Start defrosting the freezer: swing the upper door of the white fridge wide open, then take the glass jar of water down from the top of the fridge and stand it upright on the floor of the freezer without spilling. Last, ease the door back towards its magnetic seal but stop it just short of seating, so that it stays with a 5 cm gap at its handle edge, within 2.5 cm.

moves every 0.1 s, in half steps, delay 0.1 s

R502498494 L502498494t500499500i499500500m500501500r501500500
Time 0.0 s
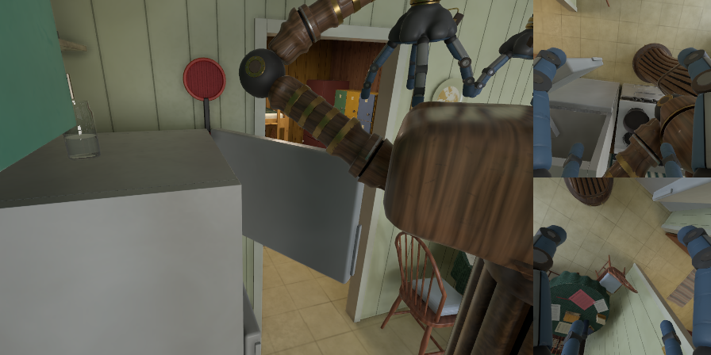C521 R678517473489599509488490599196t500390679i609500679m500609679r391500679e749503404 L587512428511599509593493464195t500610679i610500679m500390679r390500679e496504426

R505498494 L501498496498504499500t500494500i494500500m500506500r506500500
R511498493 L499498494497508497500t500488500i488500500m500512500r512500500
R518500494 L498498493495512496500t500489500i488500500m500512500r511500500
R528500492 L499498492494516495500t500491500i496500500m500504500r504500500e499520520
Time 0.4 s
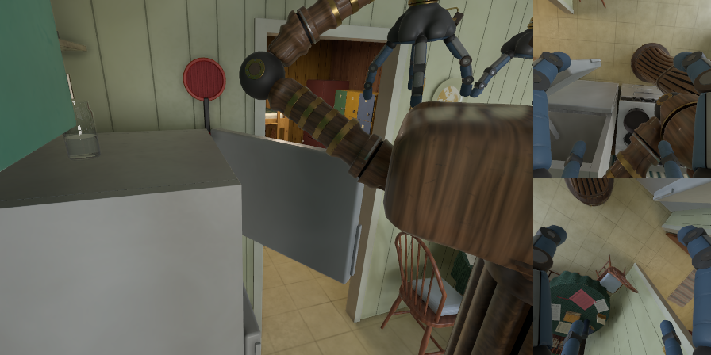C521 R680517472489599509488490599196t500390679i609500679m500609679r391500679e750503403 L587512428514599506591490459178t500599679i599500679m500401679r401500679e496506429

R537498490 L499498492492522494500t500496500i496500500m500504500r504500500
R544498488 L497498487492526491500t500502501i493500501m500507501r507500501e498534530
R553500487 L496496486489530488500t500491502i475500502m500525502r525500502e498538530
R560500485 L493494486486532488500t500500499i500500499m500500499r501500500e500540534
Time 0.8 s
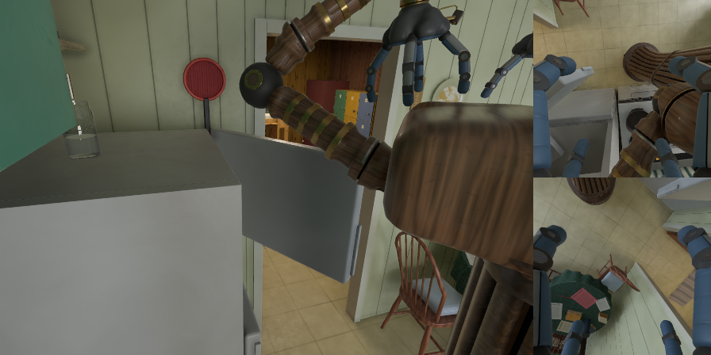C521 R691517471488599509488490599196t500390679i609500679m500609679r391500679e756505399 L586511426522597494578479441156t500592681i584500681m500416681r416500681e495513434

R564498486 L493496486486532488500t500492500i491500500m500509500r509500500e504542539
R566498487 L494496485486532488500t500504498i512500498m500488498r488500498e507542542
R567498485 L493496484485532487500e509544542
R567500485e526506475 L490494481485530487500
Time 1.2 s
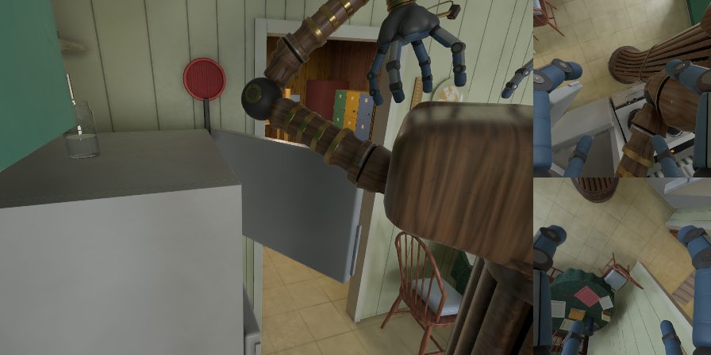C521 R706517469488599509488490599196t500390679i609500679m500609679r391500679e763507394 L584511423528593477558464427166t500594679i592500679m500408679r408500679e496522442

R560500488e522500474 L490494478485530487500
R553498487e519498477 L488494474485532487500
R544496488e514496480 L485492472486532488500
R536498488e510500488 L483490470486532488500
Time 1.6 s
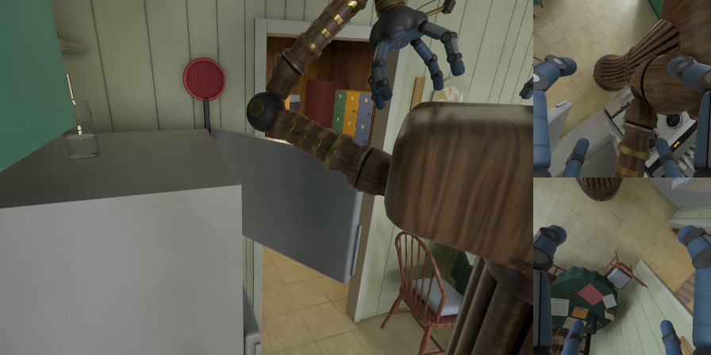C521 R716517467488599509488490599196t500390679i609500679m500609679r391500679e768507387 L581509418530588462538453420169t500595679i594500679m500406679r406500679e499531450

R526500491e506502492 L480490465485534490500
R518500494e504500495 L477488462486534491500
R512498495 L469484456491534492500
L461482450494536495500
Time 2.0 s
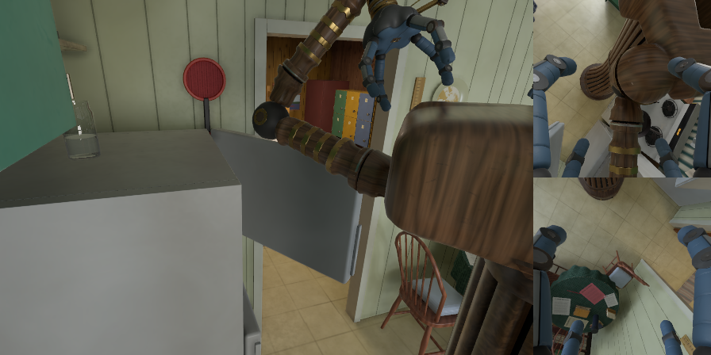C521 R720517467488599508488490599196t500390679i609500679m500609679r391500679e770506385 L575506410524581447512443419169t500595678i594500679m500406679r406500679e503536456

L463482454496530499500e544508544
L471486466499520502500e577514573
L478490476502514501500e588514576
L480492481503514503500e573502556
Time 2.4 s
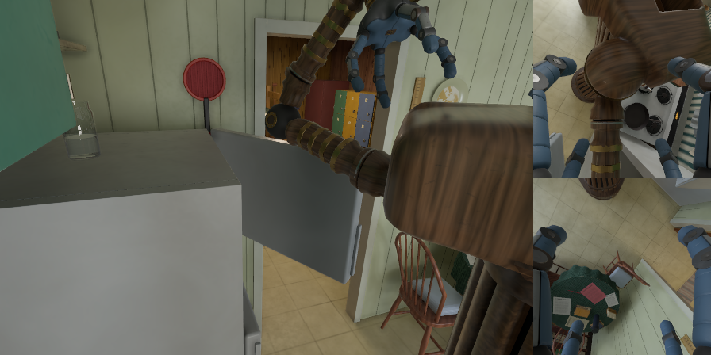C521 R720517466489599509488490599196t500390679i609500679m500609679r391500679e770507385 L567503403516581443497443418169t500595678i594500679m500406679r406500679e516538468

L480490481502514504500e555496538
L477490478502514504500e554496535
L470490480503514503500e587494549
L465492486506514502500e610490555
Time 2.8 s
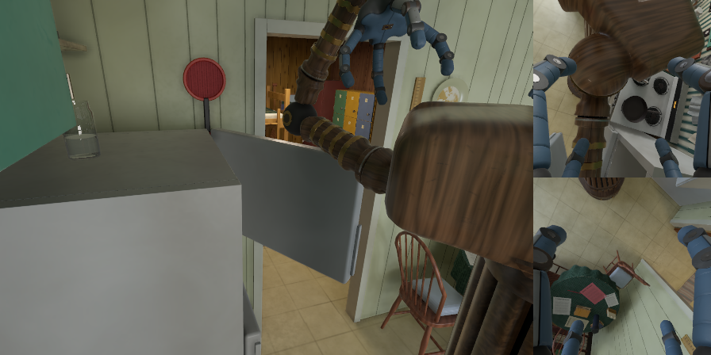C521 R720517467489599508488490599196t500390679i609500679m500609679r391500679e770506385 L561502400509583444489445417169t500595678i594500679m500406679r406500679e530536477

L468492492507514504500e605486546
L468492494506514505500e585486532
L467492496506514505500e583482525
L461494504507516504500e606478526
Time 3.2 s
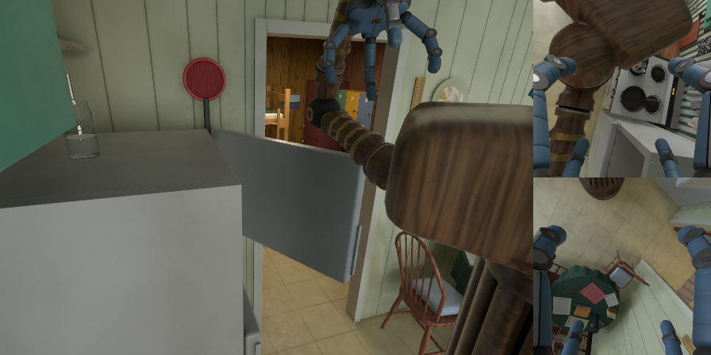C521 R721517467489599508488490599196t500390679i609500679m500609679r391500679e770507385 L552500400501586449481450416169t500595678i594500679m500406679r406500679e549531484

L454498514507516504500e621476523
L455498520510518503500e615474515
L454500527510520503500e610472506
L453504541512520505500e619468498
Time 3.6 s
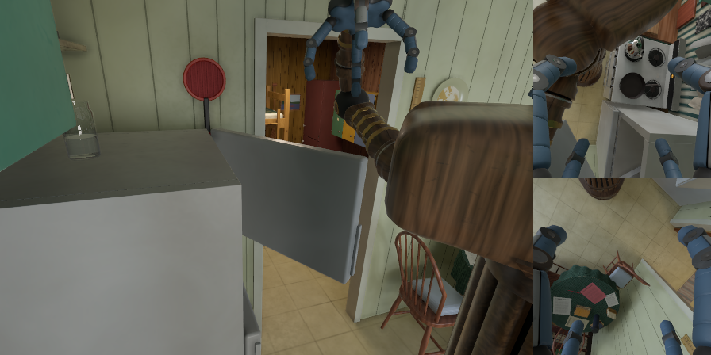C521 R720517467489599508488490599196t500390679i609500679m500609679r391500679e770506385 L540501407494589456470456416169t500595678i594500679m500406679r406500679e573523487

L452508554513522506500e619470492
L456514565516526506500e612474487
L460522579519528505500e603478482
L465526588522530505500e609480476
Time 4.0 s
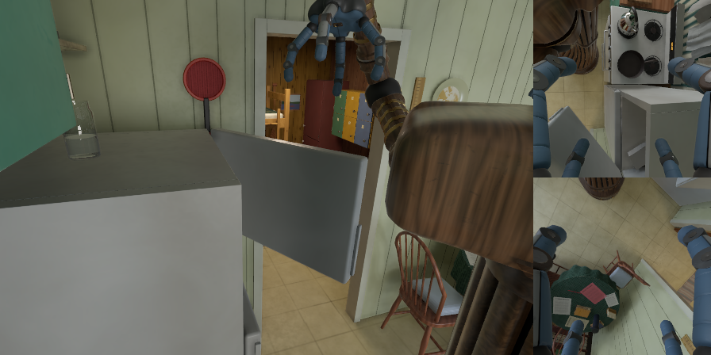C521 R721517467489599508488490599196t500390679i609500679m500609679r391500679e770506385 L531504422485593467457464417169t500595678i594500679m500406679r406500679e596516484

L474530590522530505500e619472464
L484534591523532506500e618476458
L492536590523532506500e609480453
L497538591523532506500e591492459
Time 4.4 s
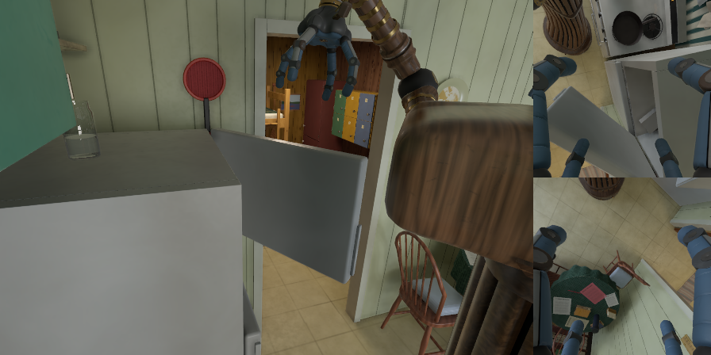C521 R721517467489599508488490599196t500390679i609500679m500609679r391500679e770506385 L526513447476597489437476427169t500595678i594500679m500406679r406500679e619510475

L501540592523532506500e567510476
L502544591523530506500
L502546591523530506500
L505548590522532505500
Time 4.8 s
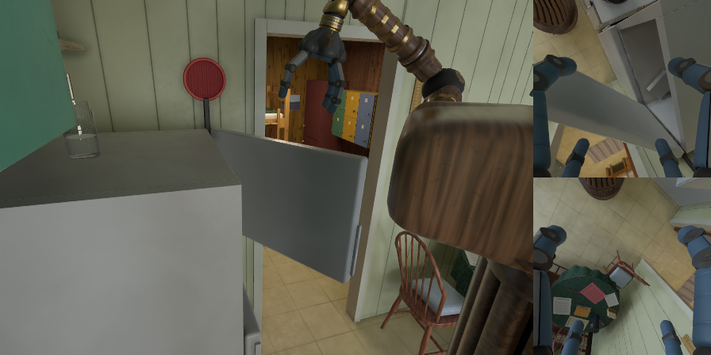C521 R721517466488599509488490599196t500390679i609500679m500609679r391500679e770506385 L527522466473596508423483438169t500595678i594500679m500406679r406500679e631512471

L509548589523532504500
L511548587525530505500
L510550584523530506500e536534494
L513554581522530505500e532536496
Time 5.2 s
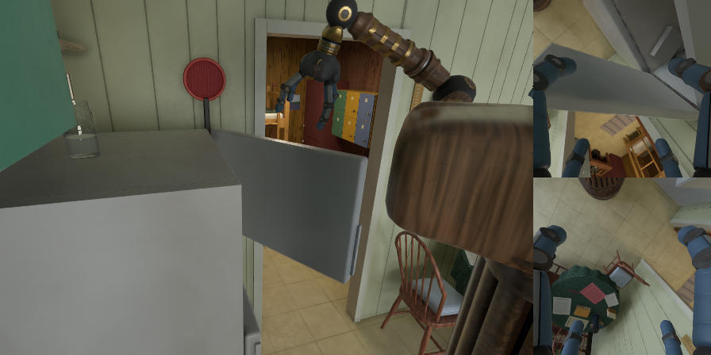C521 R721517467489599508488490599196t500390679i609500679m500609679r391500679e770506385 L530533488474592529411489456169t500595678i594500679m500406679r406500679e638517468

L513558581522528505500e531534494
L511564577520526504500e528536497
L508574569519524503500e522540502
L506586549513518503500
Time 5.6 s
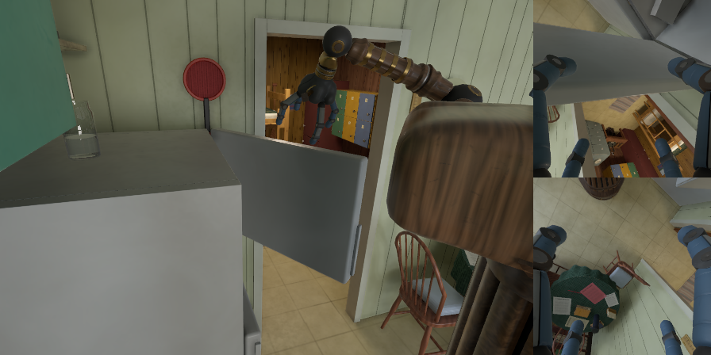C521 R721517466488599509488490599196t500390679i609500679m500609679r391500679e770506385 L533548507480586547404492474169t500595678i594500679m500406679r406500679e643524468

L502594525509510502500
L503590513
L506576508
L511554512503498500500
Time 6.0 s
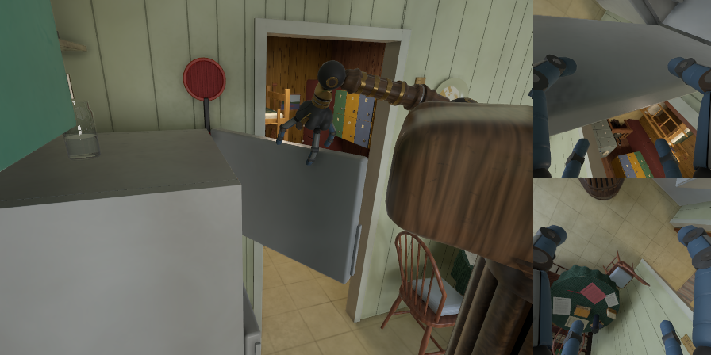C521 R720517467489599508488490599196t500390679i609500679m500609679r391500679e770506385 L535569513482584551403492478169t500595678i594500679m500406679r406500679e647534469

L517532520
L519516524501496496500e518526494
L519508527502494494500e512520495
L521506534504494493500e514516493
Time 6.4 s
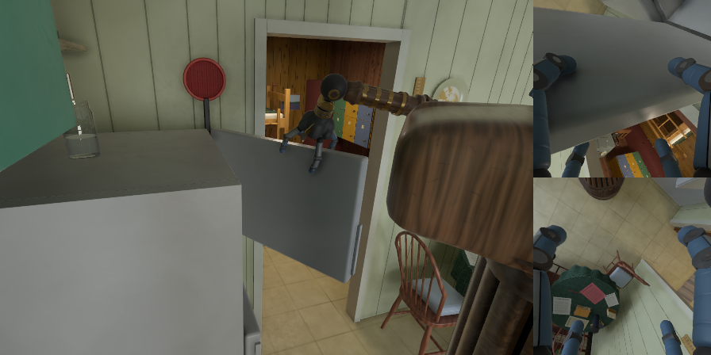C521 R721517466489599509488490599196t500390679i609500679m500609679r391500679e770506385 L539573518482584552403495475169t500595678i596501678m500406679r406500679e650538468

L523506540503492490500i499498501
L528508554503488487500
L533510572506484484500
L536512585507484482500i497498501
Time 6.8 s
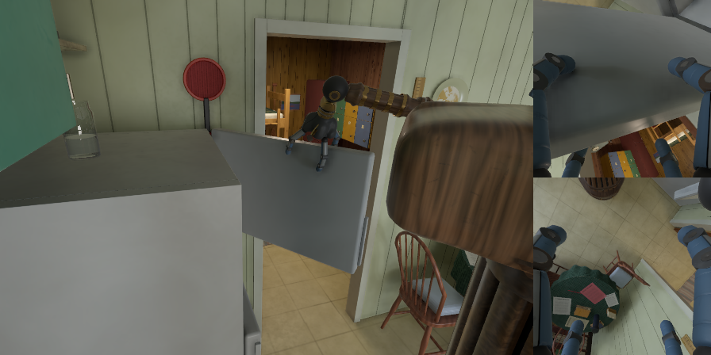C521 R721517466489599509488490599196t500390679i609500679m500609679r391500679e770506385 L547575534487584552407507465169t500595678i597501679m500406679r406500679e652539467

L537514593507482482500
L531514597508482484500i497498500
L527514598508482484500i497498500e486516514
L522514599508482484500i497499500
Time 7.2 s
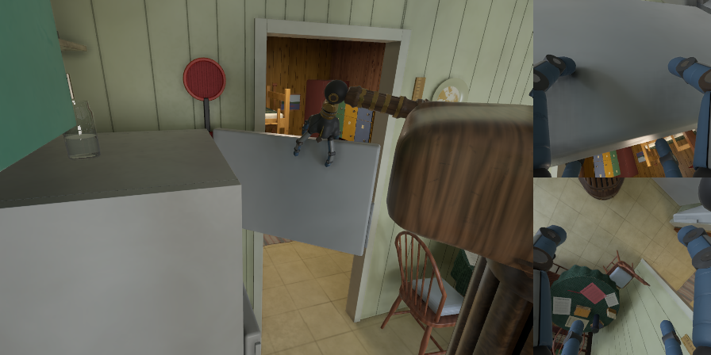C521 R721517467488599509488490599196t500390679i609500679m500609679r391500679e770506385 L553578554490584553413519454169t500595678i594499679m500406679r406500679e650541468

L516512599507484485500i499500500
L509510596509484486500
L506508593509484489500i501501500
L501508589509486489500
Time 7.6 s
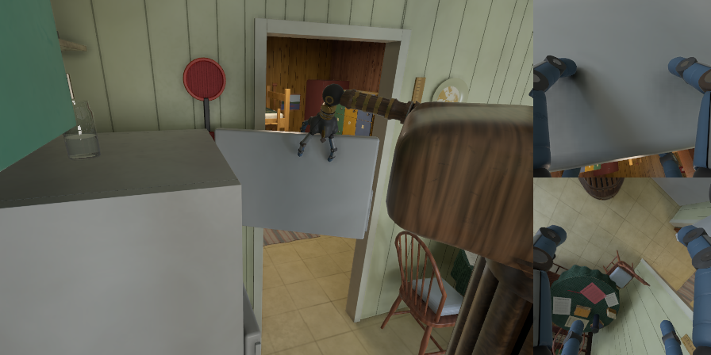C521 R721517467489599509488490599196t500390679i609500679m500609679r391500679e770506385 L557581577492583556422530444169t500595678i594499679m500406679r406500679e643541474

L496506583509486489500
L493504577508488491500
L491502573509488492500
L487502565509488492500
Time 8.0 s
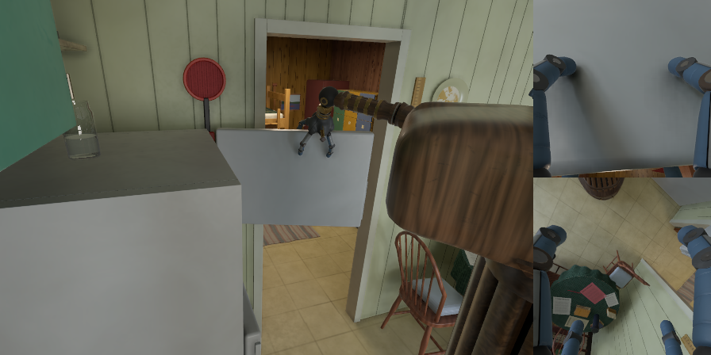C521 R721517467489599509488490599196t500390679i609500679m500609679r391500679e770506385 L556583598493580559432539438169t500595678i595500679m500406679r406500679e632542480

L486500561508490494500
L485500555507490495500
L485500550508492496500
L484498544508492496500
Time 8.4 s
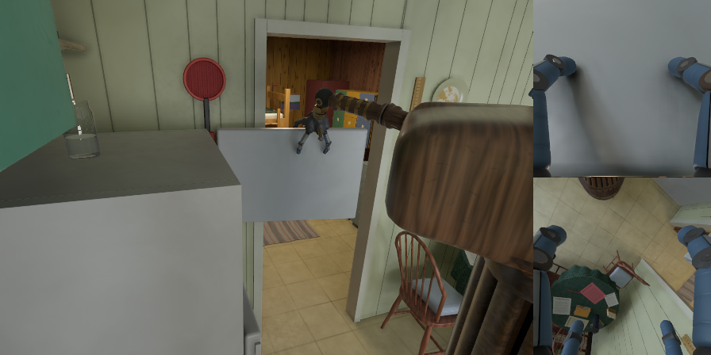C521 R720517467489599509488490599196t500390679i609500679m500609679r391500679e770506385 L554584610492579561438544435169t500595678i595500679m500406679r406500679e623543484

L484496538507492495500
L486496533507494495500
L487498528505496497500
L489496522504496498500
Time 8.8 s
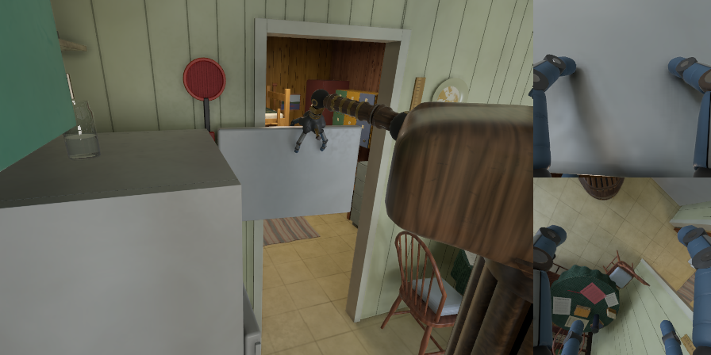C521 R720517467489599509488490599196t500390679i609500679m500609679r391500679e770506385 L550584619492577563443549433169t500595678i595500679m500406679r406500679e614544487

L492496516504496498500
L496496507504498498500
L498496499
hold
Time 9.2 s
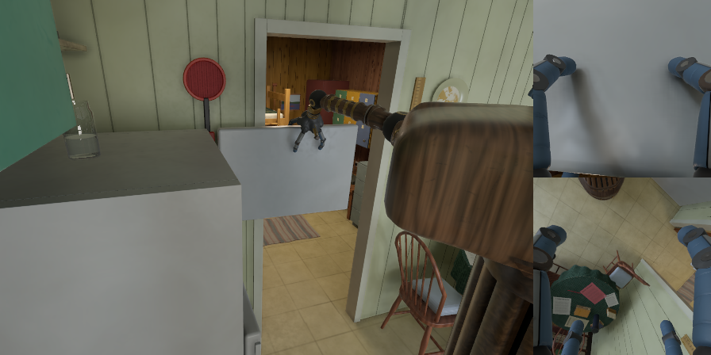C521 R720517467489599508488490599196t500390679i609500679m500609679r391500679e770506385 L549584622491576564445550433169t500595678i595500679m500406679r405499679e611544488

hold
Lr500501500
Lt500500501
L499496494
R502498491 L501494493
R501498490 L502494491
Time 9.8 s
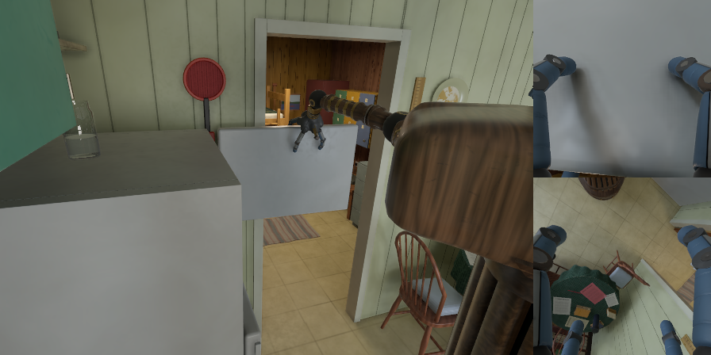C521 R720517467489599508488490599196t500390679i609500679m500609679r391500679e770506385 L549584622491576565445551433170t500595679i595500679m500406679r405500679e611544488

L501494493t500499500
hold
hold
L502488491i499500500m500502500r501500500
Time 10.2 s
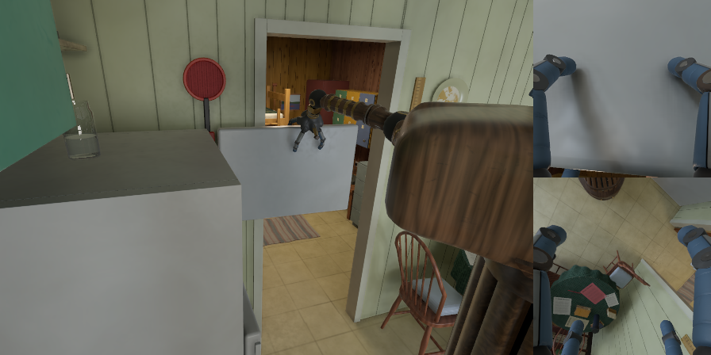C521 R720517466489599509488490599196t500390679i609500679m500609679r391500679e770506384 L549583621491576565445551433169t500595679i595500679m500406679r405500679e611544488

L503478487t500495500i492500501m500508501r508500501
L501466480t500484501i476500502m500524502r524500502
L496454473t500474501i462500500m500538500r538500500
L487442466500498500500t500504499i506500499m500494499r494500499e498482499
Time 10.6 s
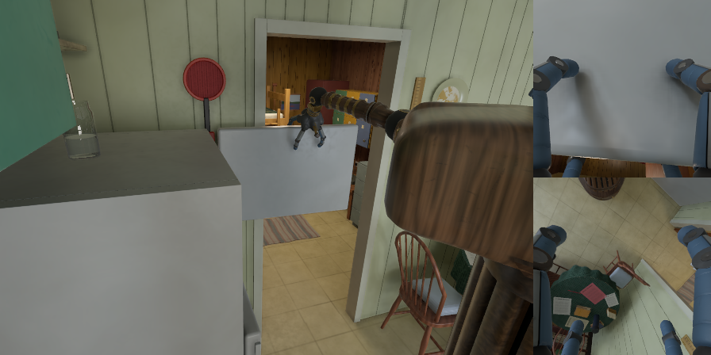C521 R720517466489599508488490599196t500390679i609500679m500609679r391500679e770506384 L549578619491576565445551433145t500584680i581500680m500420680r419500680e613540487

L473434457m501481498
L457432448500496500500t500517498i525500498m501473497r474500498
L444432443500494500500i510500498m500489498r490500498
L436440439500492500500t500501500m500498500
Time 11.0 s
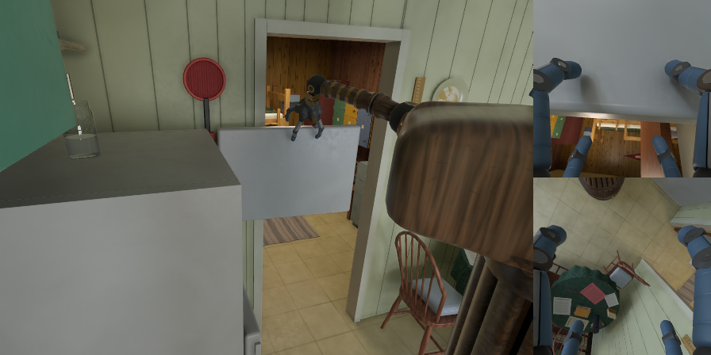C521 R720517466489599508488490599196t500390679i609500679m500609679r391500679e770506384 L541564610490576565447551432165t500592679i591500679m500408679r409500679e613533485

L432446438499492502500
L429452438499490502500
L428456437500490500500
L427460434500488500500e476486504
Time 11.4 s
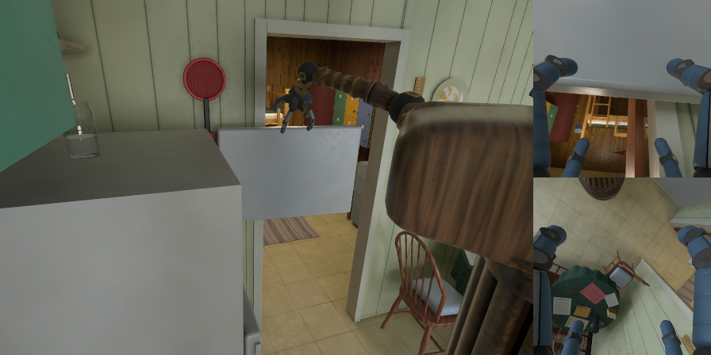C521 R720517466489599508488490599196t500390679i609500679m500609679r391500679e770506385 L525553597485575564451551429165t500593679i593500678m500407679r408500678e611526484

L426460433497488500500
L426464433497488500500
L426466433499486502500
L424466432499486502500
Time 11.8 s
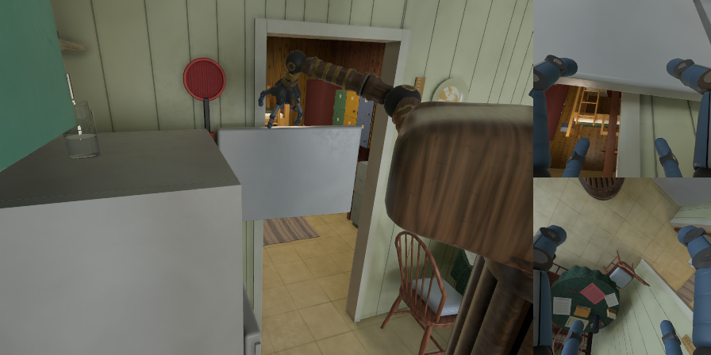C521 R720517466489599508488490599196t500390679i609500679m500609679r391500679e770506385 L506544581478576561459550424165t500593679i593500678m500407679r408500678e605522484

L424468432499486502500
L424470432499486502500
L424472432500484500500
L426474430500484500500e465496505
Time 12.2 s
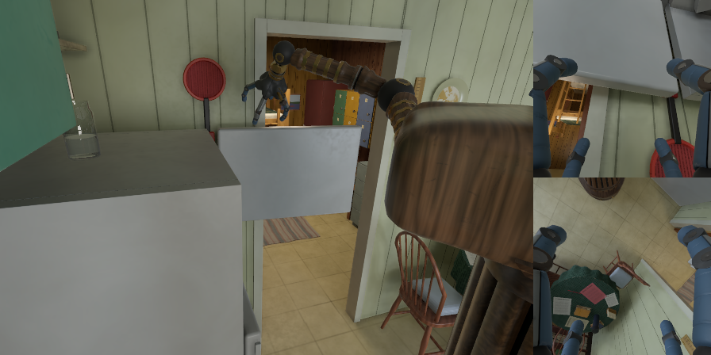C521 R720517466489599508488490599196t500390679i609500679m500609679r391500679e770506385 L490539568472576559466549420165t500593679i593500678m500408679r408500678e598517484

L426474430499484502500e462498505
L426474430499484502500e459494502
L426476430499484502500e457494501
R502498494 L424476429499484502500e456494500
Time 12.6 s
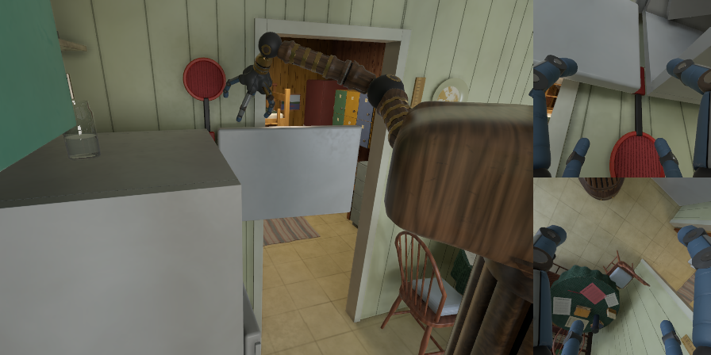C521 R720517466489599508488490599196t500390679i609500679m500609679r391500679e770507385 L473534553465576554476549416165t500593679i593500678m500408679r408500678e589515484

L424476429500484500500e450498500
L424476429500484500500e444520508
L424478429499484502500e441522508
L424482432499484502500e445508501
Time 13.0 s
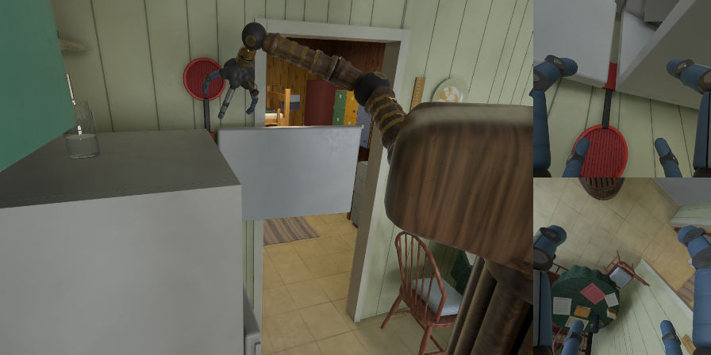C521 R720517466489599509488490599196t500390679i609500679m500609679r391500679e770506384 L455529538459577549487548413165t500593679i593500678m500408679r408500678e576516484

L426480430499484502500
L425480427499484502500
L425480427500484500500
L425480427502484501500
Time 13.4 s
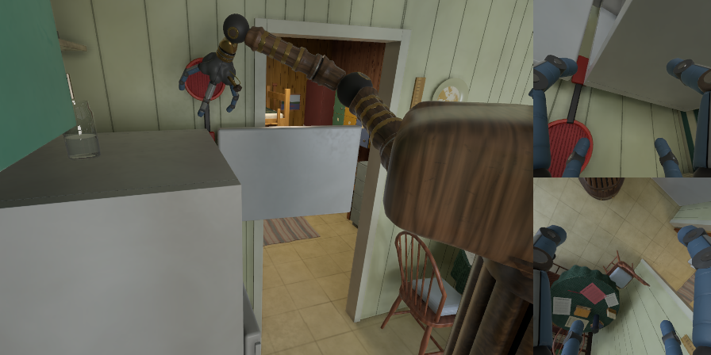C521 R720517466489599508488490599196t500390679i609500679m500609679r391500679e771507384 L437525523453577543497547412165t500593679i593500678m500408679r408500678e563513481

L424480429500484503500
L424482429499482502500
L424484429499482502500e434506482
L424484429499484502500
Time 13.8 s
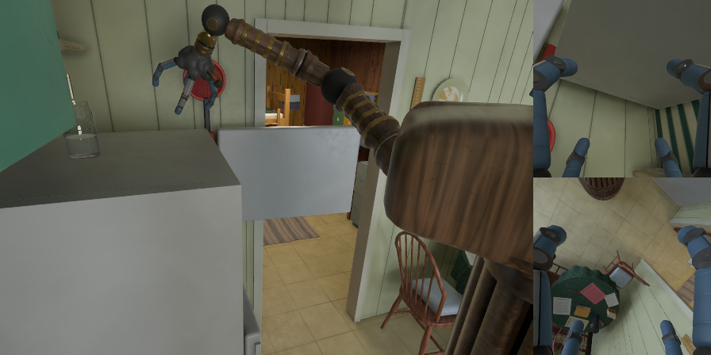C521 R720517466488599509488490599196t500390679i609500679m500609679r391500679e770507385 L418521505447577535510547412165t500593679i593500678m500408679r408500678e548512477

L424486429500484503500
L424484429500482503500
L425486427499482502500
L425488427499484502500
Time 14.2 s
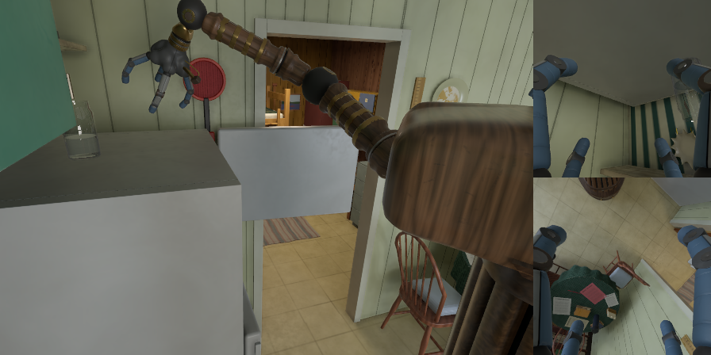C521 R720517466489599508488490599196t500390679i609500679m500609679r391500679e770507384 L402519492443577528520546413165t500593679i593500678m500408679r408500678e533511469

L424490429502484501500
L424492429502484501500
L424494429500484503500
L432498435500484503500
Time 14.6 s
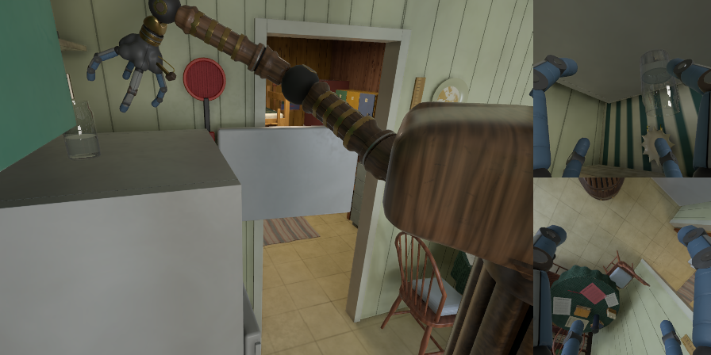C521 R720517466488599509488490599196t500390679i609500679m500609679r391500679e771507385 L384517476440577520531545416165t500593679i593500678m500408679r408500678e517511458

L441502443500486503500
L453506453500490503500
L465510463499492502500
L480512478
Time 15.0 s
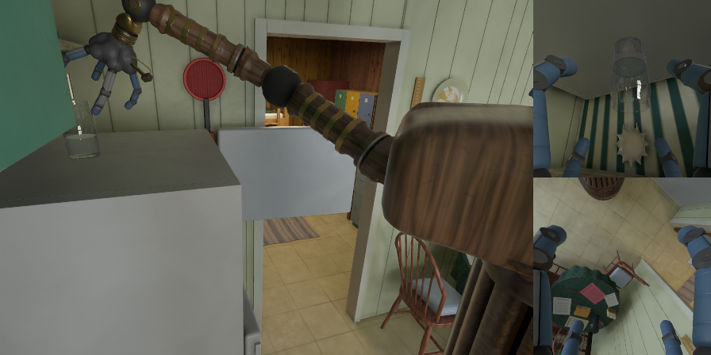C521 R720517466489599509488490599196t500390679i609500679m500609679r391500679e771507385 L371519465438577513539545420165t500593679i593500678m500408679r408500678e507513449

L490510487502498501500
L498504490
L501500493
hold
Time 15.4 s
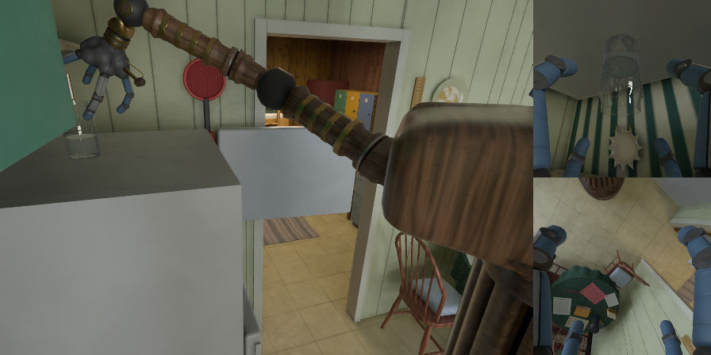C521 R720517466489599508488490599196t500390679i609500679m500609679r391500679e770507385 L369521463437577512540546420165t500593679i593500678m500408679r408500678e506514449

hold
hold
hold
L504498495
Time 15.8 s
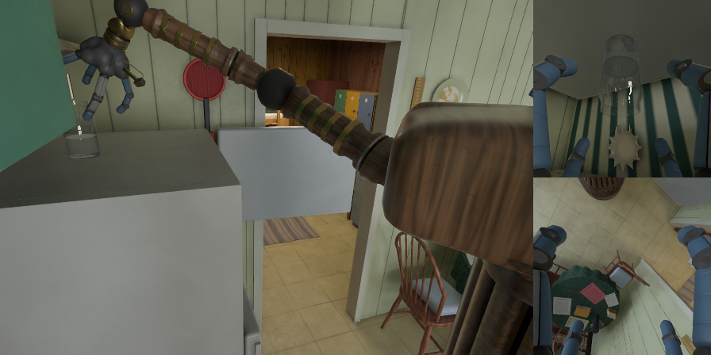C521 R720517466489599508488490599196t500390679i609500679m500609679r391500679e770507385 L369521463437577512540546420165t500593679i593500678m500408679r408500678e506514449

hold
L504498495
hold
hold
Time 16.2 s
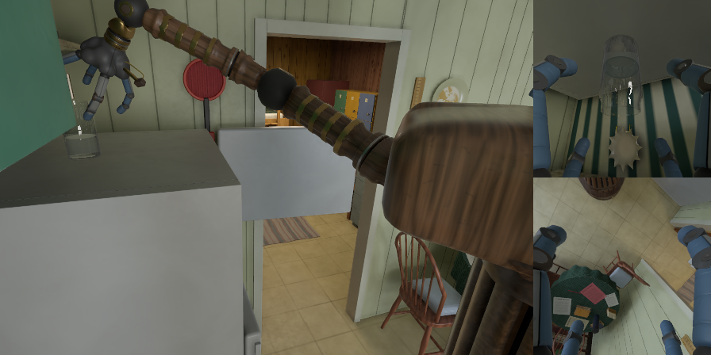C521 R720517466489599508488490599196t500390679i609500679m500609679r391500679e770507385 L369521463437577512540546420165t500593679i593500678m500408679r408500678e506514449

hold
L498504496t500493500i494500500m500505500r506500500
L495512496
L490520497i494500501r506500501
L484528500t500499500i494500501m500505500r506500501
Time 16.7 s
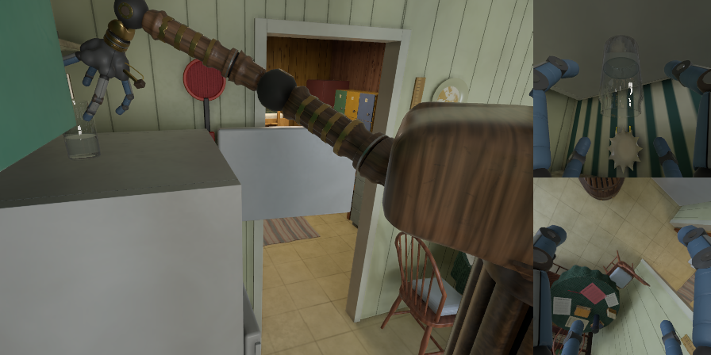C521 R720517466489599508488490599196t500390679i609500679m500609679r391500679e770507385 L368523463437577512540546420155t500587679i588500678m500411679r412500678e505515449

L480538502i494500500m500505500r506500500
L476546504t500499500m500505500
L475548502t500497500i496500500m500505500r505500500
L476548501500502500500t500496500i495500500m500505500r505500500
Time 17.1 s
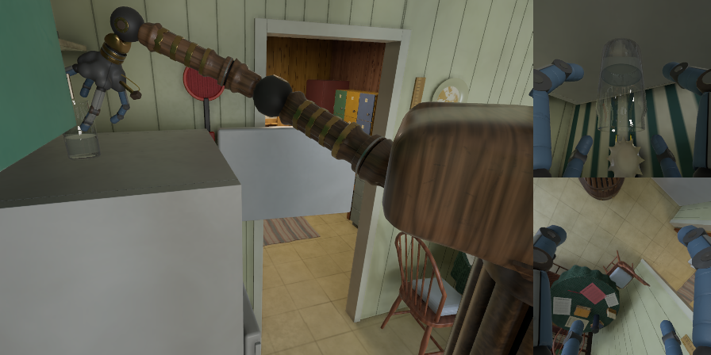C521 R720517466489599508488490599196t500390679i609500679m500609679r391500679e770507385 L363533465437577512540545420149t500586679i582500679m500417679r418500679e502520448

L480540499t500496500i495500500m500505500r506500500
L484530497t500496500i495500500m500505500r505500500
L491520498t500496500i495500500m500505500r505500500
L496512499t500496500i495500500m500505500r505500500
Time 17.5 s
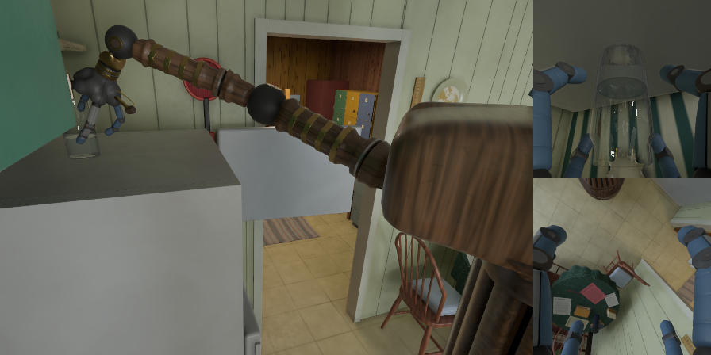C521 R720517466489599508488490599196t500390679i609500679m500609679r391500679e771507385 L358542466437577513539545420139t500581679i577500679m500422679r424500679e499524447

L500504497t500496500i495500500m500505500r505500500
L501500496t500496500i495500500m500505500r505500500
Lt500496500i495500500m500505500r505500500
Lt500495500i495500500m500505500r505500500
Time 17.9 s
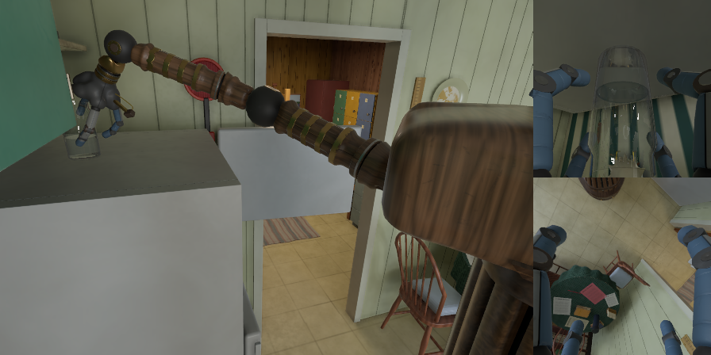C521 R720517466489599508488490599196t500390679i609500679m500609679r391500679e771507385 L357543466437577513539545420128t500576679i571500679m500428679r430500679e499525447

Lt500495500i495500500m500505500r505500500
Lt500495500i495500500m500505500r505500500
Lt500495500i495500500m500505500r505500500
Lt500495500i495500500m500505500r505500500
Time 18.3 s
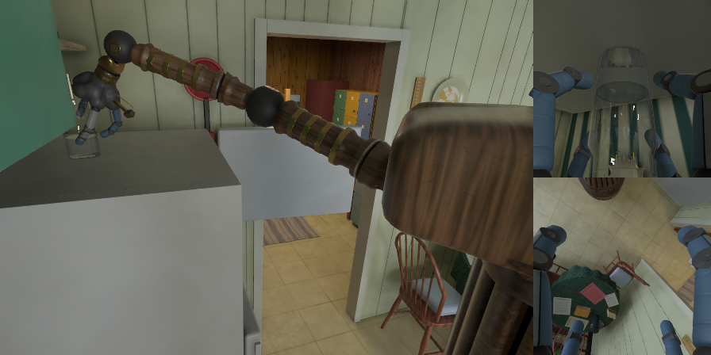C521 R720517466489599508488490599196t500390679i609500679m500609679r391500679e771507385 L357543466437577513539545420116t500570679i565500679m500434679r436500679e499525447

Lt500495500i495500500m500505500r505500500
Lt500495500i495500500m500505500r505500500
Lt500495500i495500500m500505500r505500500
Lt500495500i495500500m500505500r500499500
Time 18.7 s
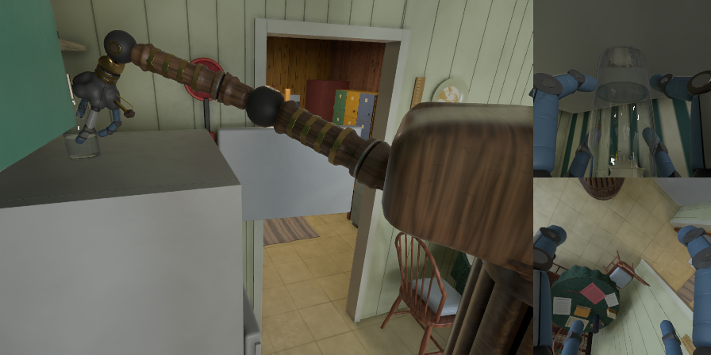C521 R720517466489599508488490599196t500390679i609500679m500609679r391500679e771507385 L357543466437577513539545420105t500564679i560500679m500439679r440500679e499525447

Lt500495500i495500500m500499500r499500500
Lt500495500i499500500m500499500
Lt500495500m500499500
Lt500495500i501500500
